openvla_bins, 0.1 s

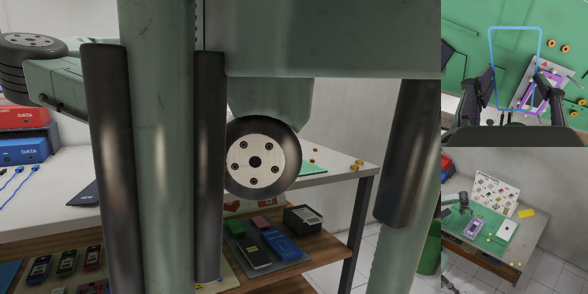R -137 -36 732, -1 96 26, 74 -17 65, 74. Base. Camera 284, 1 -96 -28

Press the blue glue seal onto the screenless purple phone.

147 128 124 129 142 134 150 128 128 128
